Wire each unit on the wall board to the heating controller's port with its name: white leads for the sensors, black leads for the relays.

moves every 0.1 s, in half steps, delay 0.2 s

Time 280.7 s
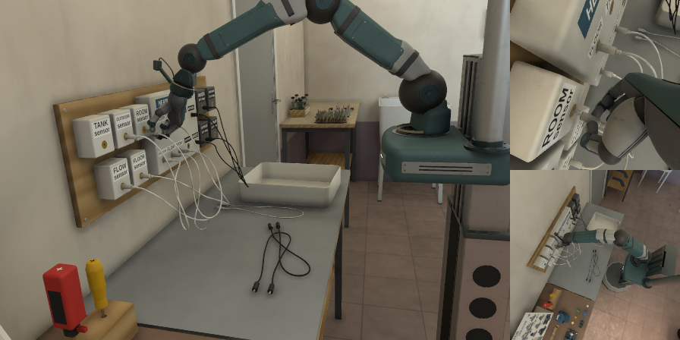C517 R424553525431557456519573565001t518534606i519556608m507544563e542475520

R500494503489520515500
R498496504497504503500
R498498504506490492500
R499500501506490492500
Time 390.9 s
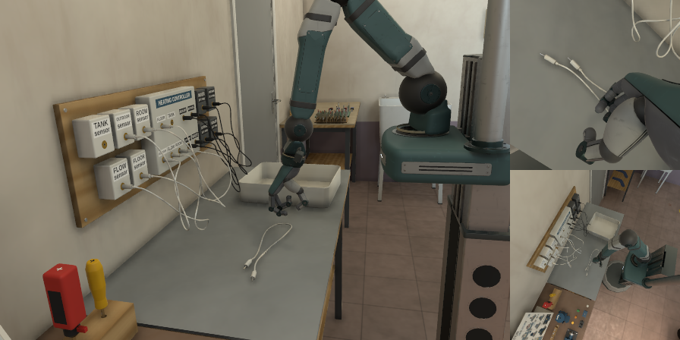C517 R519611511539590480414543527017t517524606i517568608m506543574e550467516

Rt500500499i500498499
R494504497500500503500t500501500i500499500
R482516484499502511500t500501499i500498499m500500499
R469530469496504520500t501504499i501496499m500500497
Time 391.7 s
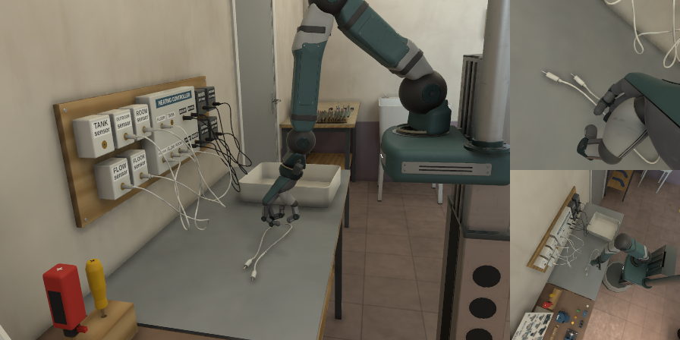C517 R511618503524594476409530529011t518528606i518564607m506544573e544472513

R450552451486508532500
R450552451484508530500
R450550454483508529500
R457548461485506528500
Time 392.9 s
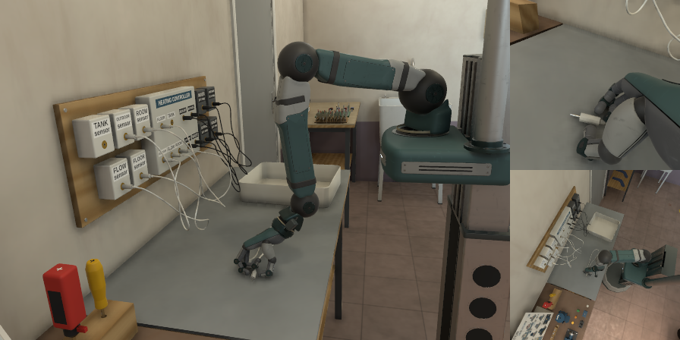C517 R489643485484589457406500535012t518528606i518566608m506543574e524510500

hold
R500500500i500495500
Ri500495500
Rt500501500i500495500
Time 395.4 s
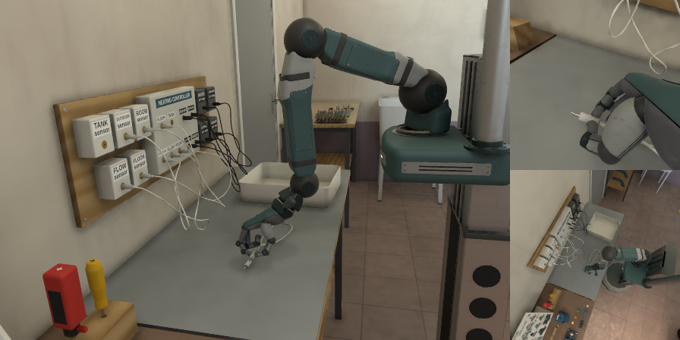C517 R490625489482588455410504543001t518534606i519556608m506544563e530491504

R501394561481538491500
R500392559479538492500
R501392561480538493500
R500394562480538493500
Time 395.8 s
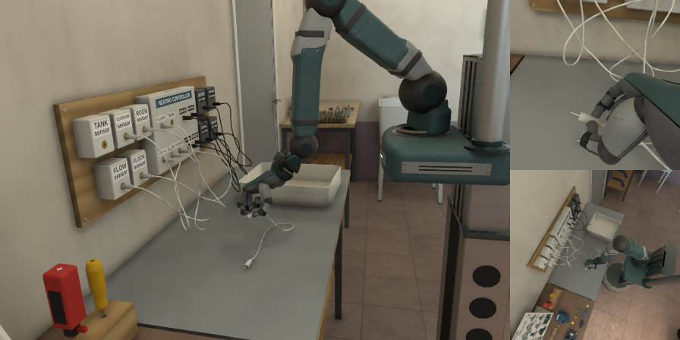C517 R490604500475583449423515562001t518534606i519556608m506544563e542475511

R498396564480538493500
R493398566479540492500
R482404573478544493500
R468418581476548495500
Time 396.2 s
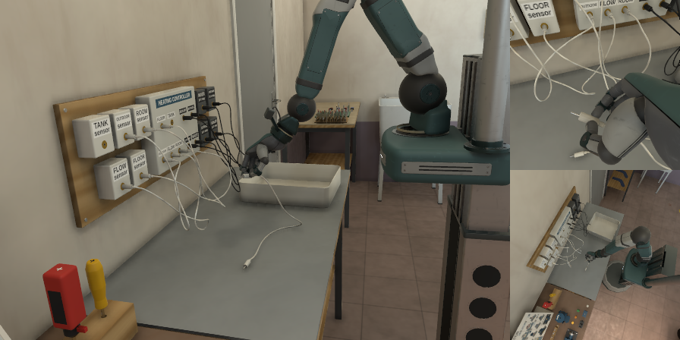C517 R489581512464576446444528578001t518534606i519556608m506544563e563458517

R449436587475550493500
R435454592475550493500
R426466594475550496500
R423474594476550497500
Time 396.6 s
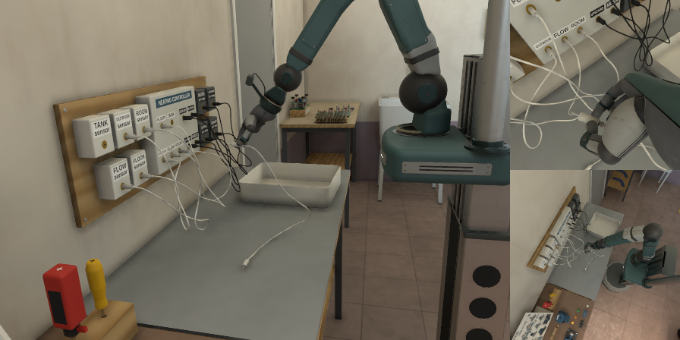C517 R478564532446568450480548585001t518534606i519556608m506544563e575453521

R425478593477548499500
R425480590479544498500
R425482581482538498500
R426488567486530499500
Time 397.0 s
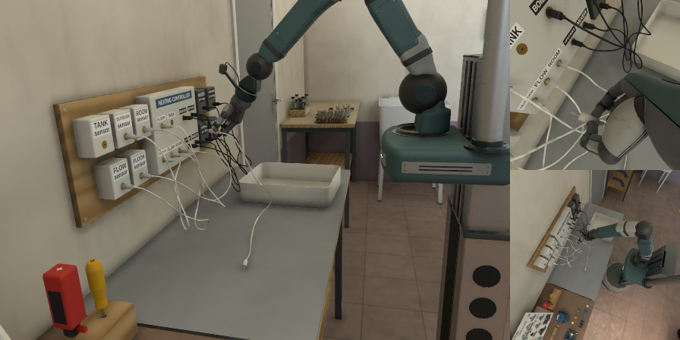C517 R461558551431561460511563577001t518534606i519556608m506544563e565458527

R425496549493516501500
R430500534499506501500
R445502520
R465500513
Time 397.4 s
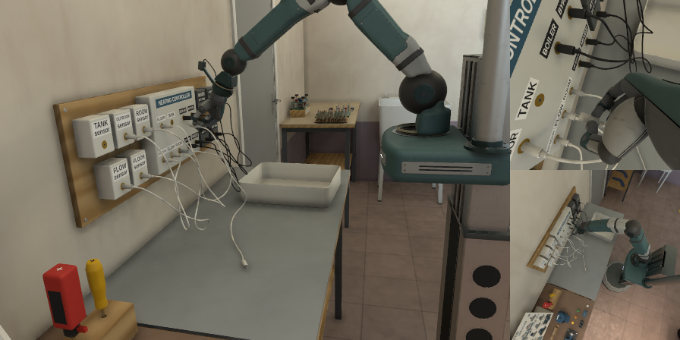C517 R447557561427559466522568570001t518534606i519556608m506544563e556464531

R486498505
hold
R500500500
R500500500
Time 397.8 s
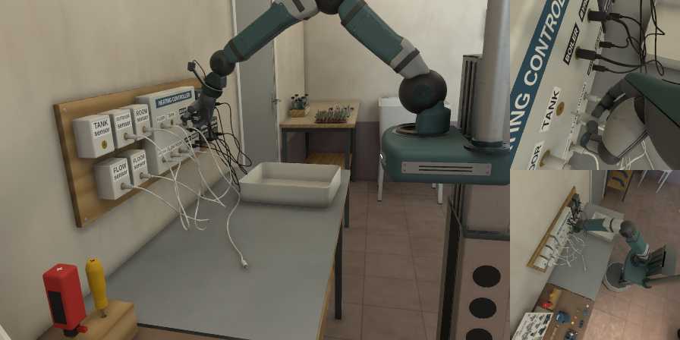C517 R440557564426559466522568570001t518534606i519556608m506544563e550469533

hold
hold
hold
hold
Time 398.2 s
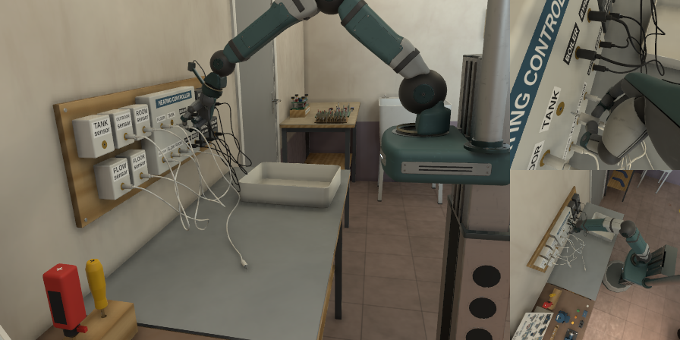C517 R440557564426559466522568570001t518534606i519556608m506544563e550469533

hold
hold
hold
R499500501
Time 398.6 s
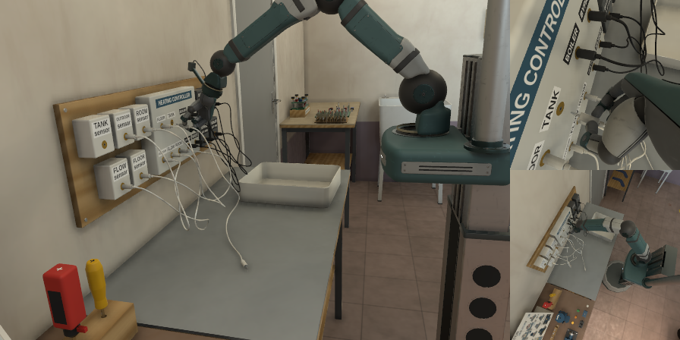C517 R440557564426559466522568571001t518534606i519556608m506544563e550469533

R493498504500496494500
R484496506501492489500
R483496508500494492500
R487496506
R490496504
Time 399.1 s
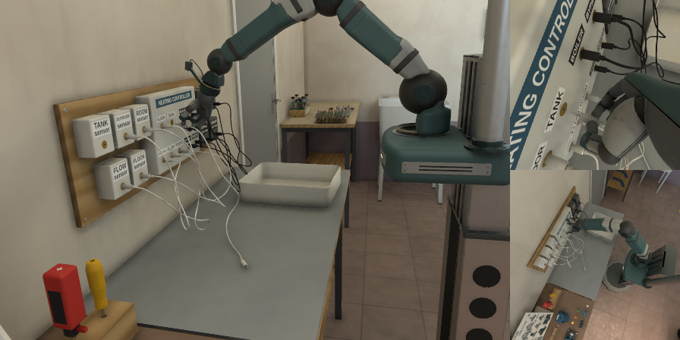C517 R439556564430562465522566571001t518534606i519556608m506544563e548471534

R491496502
R493494504500506506500
R496492504498510513500
R500490503498514515500
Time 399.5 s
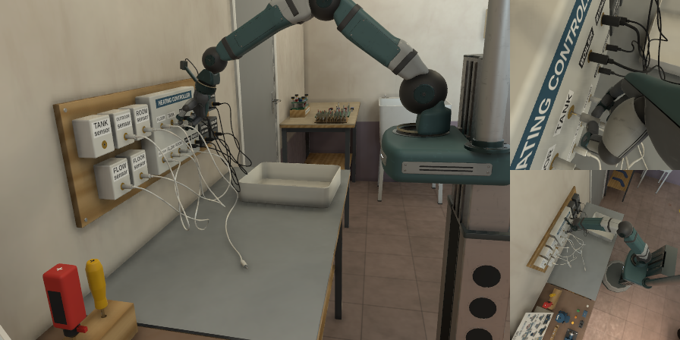C517 R437556565431563464523566571001t517535606i519556608m506544563e546473535

R501494501498514515500t501504499i501495497m500501500
R500496503500502503500t501502499i501496497
R497498503502492490500m500500501
R497500503502492490500
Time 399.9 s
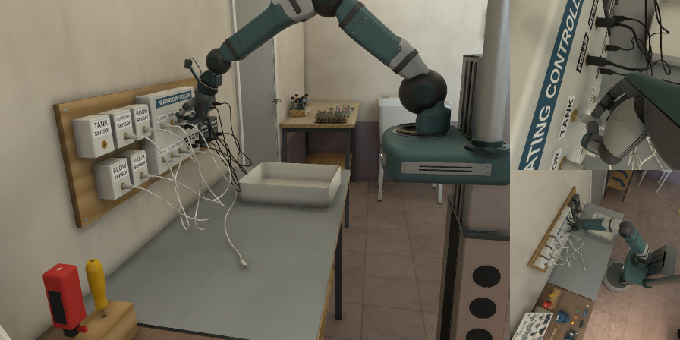C517 R436554566422555470522570568001t517535606i519556608m506545563e549471534

Rt501503499
R500498500t501504498i501494497
Rt501503499i501495498m500500499
R500500500t500502499i500496498m500501500
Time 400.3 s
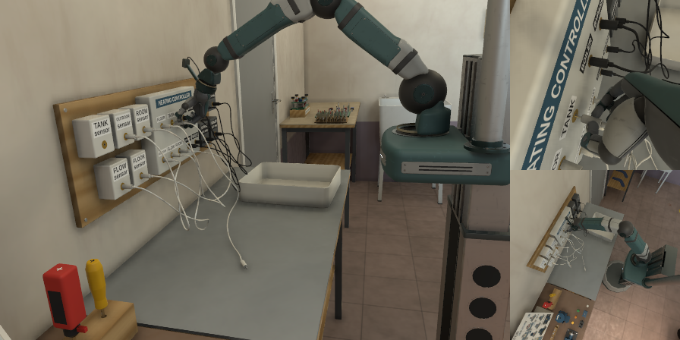C517 R436554566426559467522568570001t518534606i519556608m506545564e548472534

Rt500503499m500500501
Rt501507497i502492496m500500502
R499498501t501511494i502488492
R494498503t502513494i503487492m500500499
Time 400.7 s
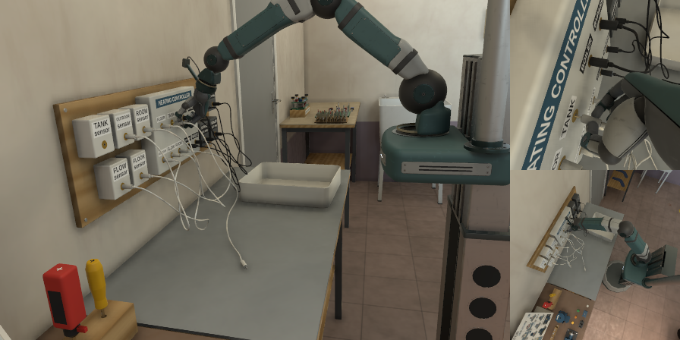C517 R436554566426559467522568570001t517534606i519556608m506545564e548472534

R489496502t502515492i501485490
R486496502t504518489i501483487
R486498502t504521487i504480485
R484500503t504523485i505478483
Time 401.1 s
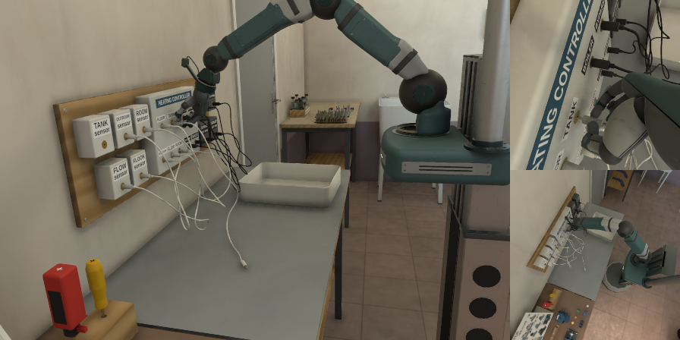C517 R435554567426559467523568570001t517534606i519556608m506545564e547472534

R483500505t504525482i506477480
R478498506t504526481i506476479
R476498506
Rm500500499
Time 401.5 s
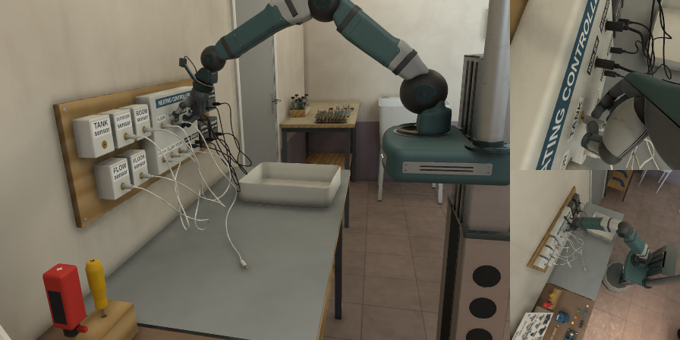C517 R433553567426559467523568570001t517535606i519556608m506545563e546474535

R486496502
hold
hold
hold
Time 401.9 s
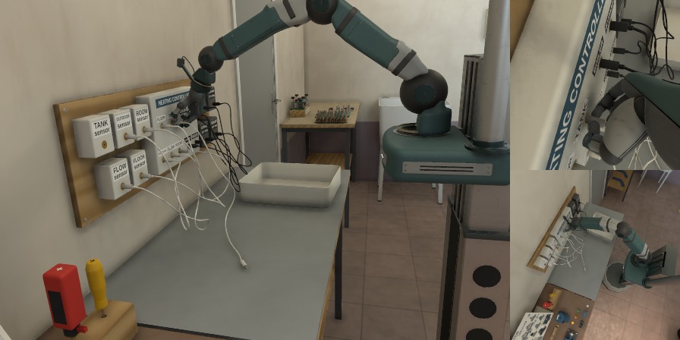C517 R432554567426559467523568570000t516536606i518557609m506545563e544475535

R493498501
R497498500t504520487i505480485
R499496499t501507496i501492496
R501494499t500499500i500501500
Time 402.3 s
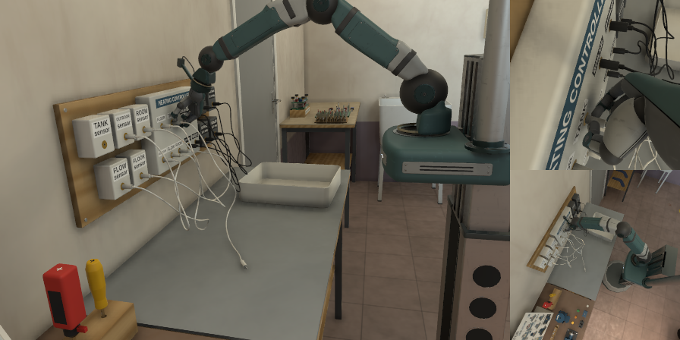C517 R432554567426559467523568570000t516536606i518557609m506545562e545475535

R515482505500502500500t500497500i500503500
R538470509t500494500i500505499
R568466500500502500500t500492501i499509498m500499505
R590468486t501494501i499507499m500499506
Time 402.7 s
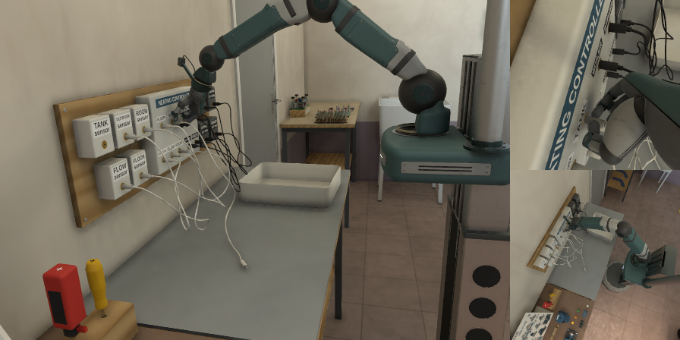C517 R433552568426559467523568570001t516535605i518559609m506545562e546473535

R601482468503496497500m500501507
R601502454506486495500m500500506
R586534440512470492500m500500506
R568562430516456488500
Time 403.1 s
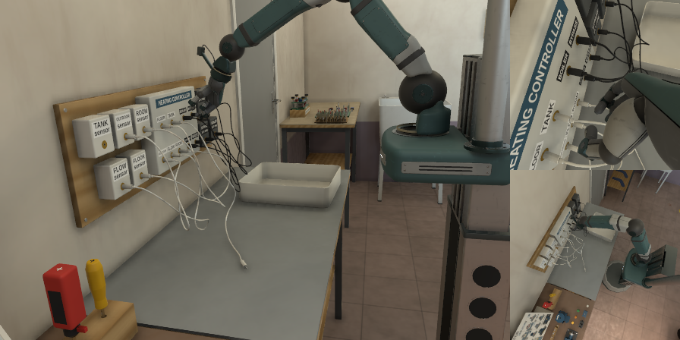C517 R450546565426559468523567570012t517528606i517567608m506544568e561461531

R554580426520448487500i500499500
R547586424520446487500
R546588423519444488500
R545586424520444490500
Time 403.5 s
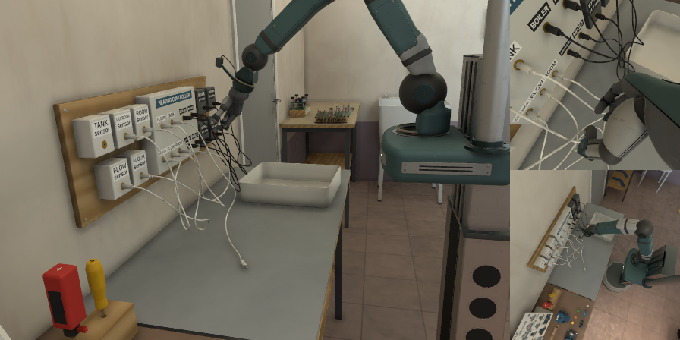C517 R468560549444569454501555583012t517528606i517566608m506544574e567456526

R540578431519448491500
R534568436516454494500
R526552452512464495500
R517534468507476496500
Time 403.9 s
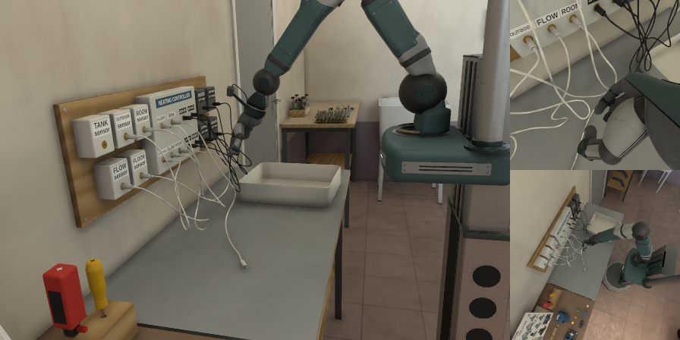C517 R479578533469580448471544585012t517528607i517566608m506544574e562459524

R508516482503488497500
hold
hold
R500500500500500500500
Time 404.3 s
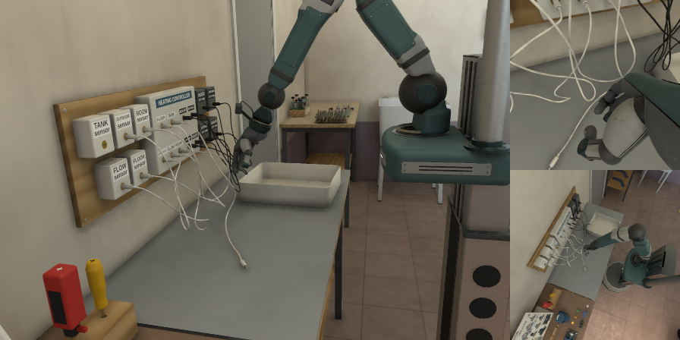C517 R482585527479583448459541581012t517528607i517566608m506544574e560460523

R500502500500498500500
R502512493504488502500
R502522485510478502500
R503534476514468503500
